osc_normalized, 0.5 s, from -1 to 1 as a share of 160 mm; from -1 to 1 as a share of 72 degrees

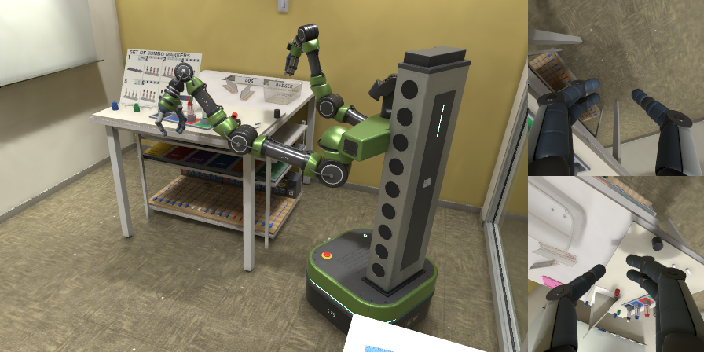R 688 -49 978, 33 12 -94, -86 46 -24, 29, tips 0 -24 146, 12 22 147, -12 22 147. L 592 640 836, 0 0 -100, 2 100 0, 44, tips 0 31 145, 12 -30 146, -12 -30 146. Base. Camera -882 1322 1437, 70 -55 -45, -61 -79 2

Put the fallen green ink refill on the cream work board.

[0.148, -0.639, 0.092, 0.094, -0.102, -0.256, 0.54, 0.000, 0.000, 0.000, 0.000, 0.000, 0.000, 0.000, 0.000, 0.000, 0.000, 0.000, 0.000, 0.000, 0.000, 0.000, 0.31, 0.000, 0.000, 0.000, 0.000, 0.000, 0.000, 0.000, 0.000, 0.000, 0.000, 0.000, 0.000]
